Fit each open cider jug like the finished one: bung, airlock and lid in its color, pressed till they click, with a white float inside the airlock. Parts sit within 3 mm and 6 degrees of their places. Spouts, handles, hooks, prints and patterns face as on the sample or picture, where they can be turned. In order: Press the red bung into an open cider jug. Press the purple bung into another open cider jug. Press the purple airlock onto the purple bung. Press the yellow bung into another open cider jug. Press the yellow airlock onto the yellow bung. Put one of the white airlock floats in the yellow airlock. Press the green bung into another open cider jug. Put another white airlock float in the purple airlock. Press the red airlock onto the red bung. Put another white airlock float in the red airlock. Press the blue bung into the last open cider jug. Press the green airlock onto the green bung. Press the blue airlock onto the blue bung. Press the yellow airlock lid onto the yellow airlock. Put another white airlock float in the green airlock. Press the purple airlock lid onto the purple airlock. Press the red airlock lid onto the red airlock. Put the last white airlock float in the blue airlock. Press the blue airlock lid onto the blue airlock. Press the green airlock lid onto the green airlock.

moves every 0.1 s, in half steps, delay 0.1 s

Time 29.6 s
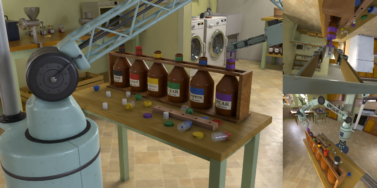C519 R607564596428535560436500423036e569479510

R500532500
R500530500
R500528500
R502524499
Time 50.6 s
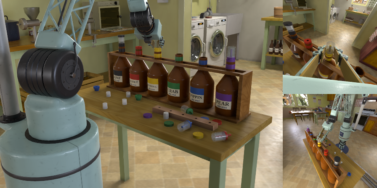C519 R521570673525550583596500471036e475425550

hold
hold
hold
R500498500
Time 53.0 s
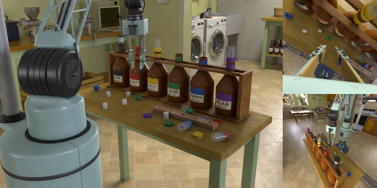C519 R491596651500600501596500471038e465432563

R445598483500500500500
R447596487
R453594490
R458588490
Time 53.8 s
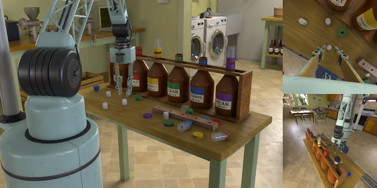C519 R474630647501600499596499471038e460447581

hold
R499502498
R500500500
hold
hold
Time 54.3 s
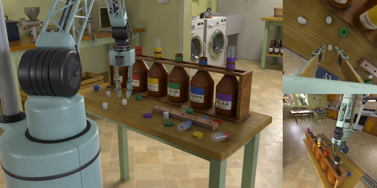C519 R473633646500600500596500471038e460449583

R500514500
R500526500
R500530500
R499522498
hold
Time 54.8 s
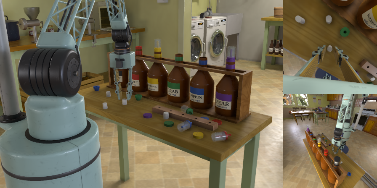C519 R473637646500600500596500471038e460452585

R500504500
hold
R500500500500500500484
R500500500
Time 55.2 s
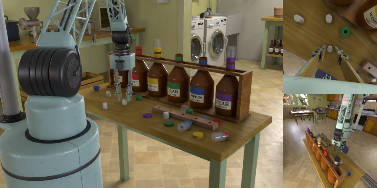C519 R473638646500600500596500471038e460453586

hold
hold
hold
R500500500500500500497
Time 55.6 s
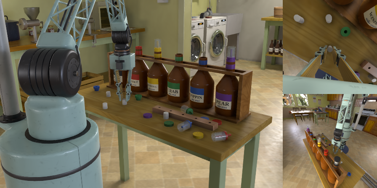C519 R473638646500600500596500471024e460453586

R501494502
R501480502
R507458505500502500500
R513434510500506500500
R521414516500510500500
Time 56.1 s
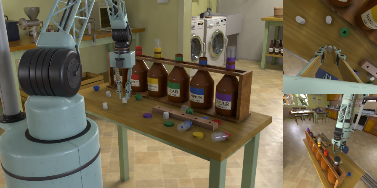C519 R474634647500600500596500471023e460450584

R527400520500512500500
R530396524498514501500
R534398526498516501500
R537398529500516500500
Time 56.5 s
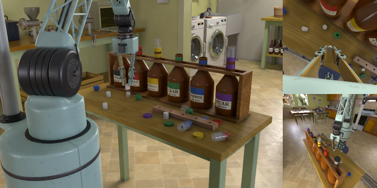C519 R479614650500600500593500463023e461441574

R540398529499516498500
R541400531499518498500
R542402532498518501500
R544402531500518500500
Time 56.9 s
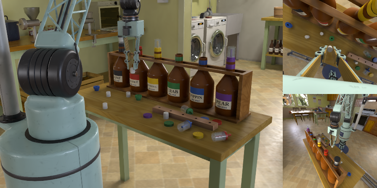C519 R486596656500600500589500453023e463435567

R548404533500518500500
R551408533499518498500
R553410536499516498500
R556412537500516500500
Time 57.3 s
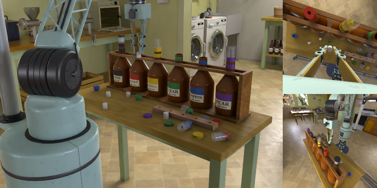C519 R497573663500600500581500441023e466432563

R563414539500516500500
R566424539500516500500
R569438542499514498500
R566462536500512497500
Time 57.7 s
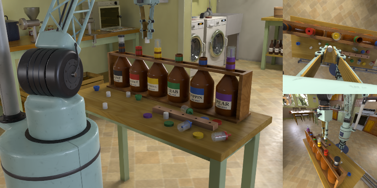C519 R509554670499600500573500432023e471435565

R561488530502508499500
R545508520502506499500
R526516512
R507516505
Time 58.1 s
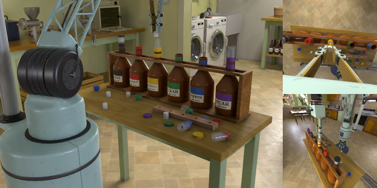C519 R520549676499600500569500428023e478441570

hold
hold
hold
hold
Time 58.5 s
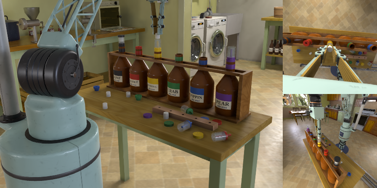C519 R522552677500600500568500427023e478442570

R501500502
hold
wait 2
R500508500
R500516500
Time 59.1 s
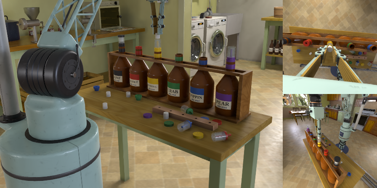C519 R522552677500600500568500427023e478442570

R500522500
R499524498
R499522498
R500520500
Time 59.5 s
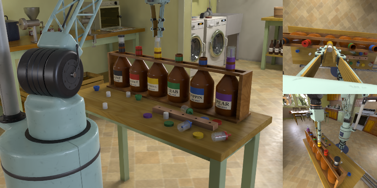C519 R522556677500600500568500427023e479443571

hold
R500504500500500500503
hold
R500500500500500500508
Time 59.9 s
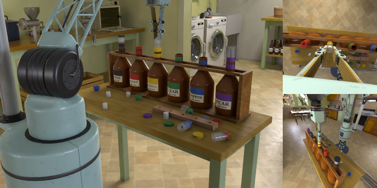C519 R522558677500600500568500427027e479443571

hold
hold
hold
R493488498
R481480493500498500500
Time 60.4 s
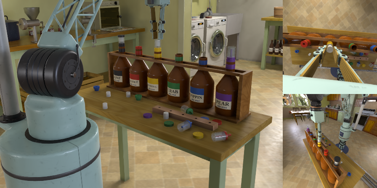C519 R522558677500600500568500427032e479443571

R454488479500494500500
R431512467500490500500
R423544463500486500500
R427572465500482500500
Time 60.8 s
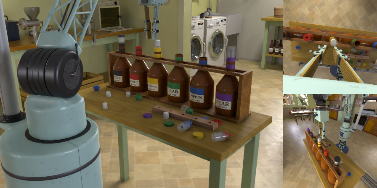C519 R512558672500600500572500431032e474438567

R440594472498480501500
R451602476498478501522
R462606482498478501500
R467612486498478501500
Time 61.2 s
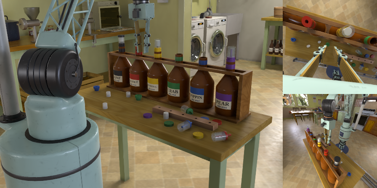C519 R500578666501600500582500442033e468436567

R475614489501478502500
R481614490501478502500
R484614490501480502500
R488614495500480500500
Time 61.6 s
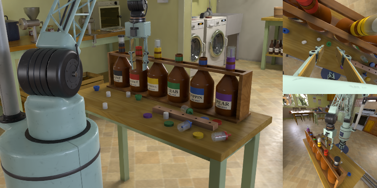C519 R495601664500600500590500456054e468442574

R490610498500480500500
R493602498502482499500
R496588498503488500500
R499568498503492500500
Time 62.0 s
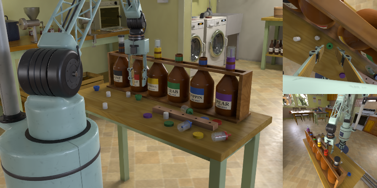C519 R493624663500600499595499468054e469453584

R502546499
R500526500502498499500
R499512498
hold
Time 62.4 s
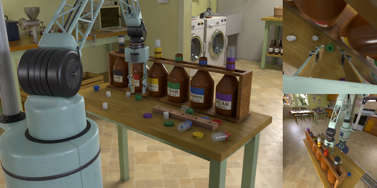C519 R493633663500600500596500471054e471459588

hold
hold
hold
R501514502
R501526502
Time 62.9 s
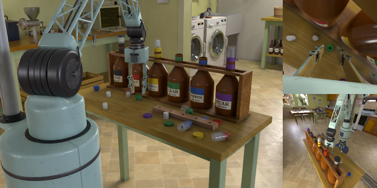C519 R493633663501600500596500471054e471459588

R501530502
R500520500
R500510500
hold
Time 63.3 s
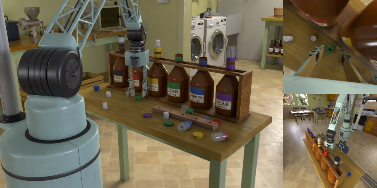C519 R493638663500600500596500471054e471463590

hold
R499500498500500500460
R500502500500500500460
R500500500500500500460
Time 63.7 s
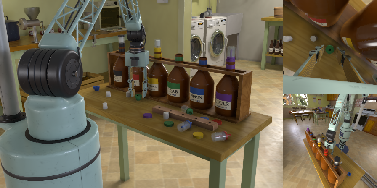C519 R493638663501600500596500471054e471463591

R500500500500500500460
R500500500500500500461
R500500500
R500498500
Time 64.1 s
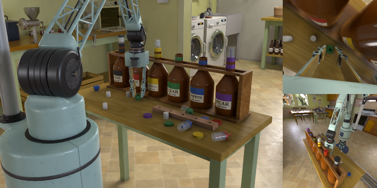C519 R493638663501600500596499471035e471463591

R502486499
R503470497
R508442494500502500500
R514418491498506501500
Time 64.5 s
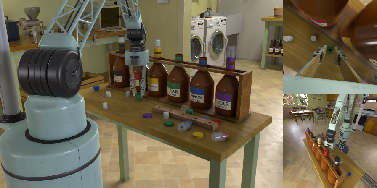C519 R493636663501600500596499471032e471461589

R524398485498508501500
R532396482498510501500
R537394479498512501500
R544396481498512501500
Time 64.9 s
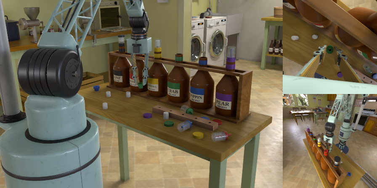C519 R497617660500600501594500466032e472449579

R553398482497512500500
R558402483497514500500
R561406483497514500500
R567410484497512500500
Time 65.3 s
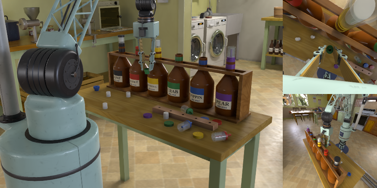C519 R508595656500600501590500457032e474439568

R574412486497512500500
R581418488497514500500
R586424488499514498500
R590432490499512498500
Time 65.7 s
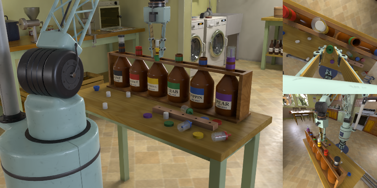C519 R522577653499600500586501449032e480434560

R593446493499510498500
R593464496499510498500
R580488496499508498500
R561508499500506497500
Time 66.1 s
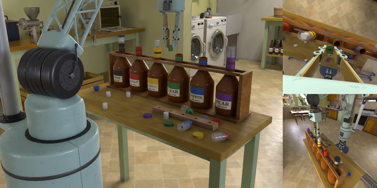C519 R541565651499600500582501443032e488434557

R537522501
R514522501
R503512500
hold
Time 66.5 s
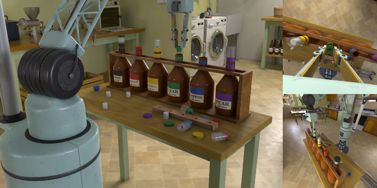C519 R550567651499600500580500440032e493438558

hold
hold
hold
hold
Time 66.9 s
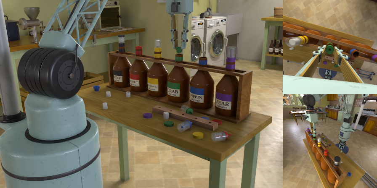C519 R550568651500600500580500440036e493438558

hold
R500508500
R500516500
R500524503
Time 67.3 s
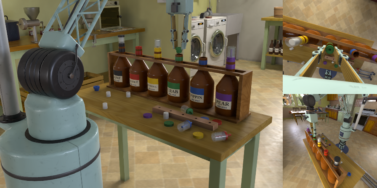C519 R550569651500600500580500440038e493438558

R500524500
R500522500
R500520500
R500522500
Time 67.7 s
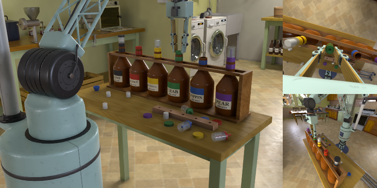C519 R550573651500600500580500440038e493439560

R500528500
R501538502
R501548502
R500550500
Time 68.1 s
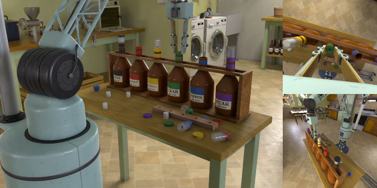C519 R550574651500600500580500440038e494440560

hold
hold
R500526500
R500506500500500500514
R500502500
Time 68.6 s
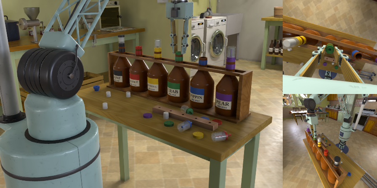C519 R550574651500600500580500440038e494440560

hold
hold
R500496500
R497486497
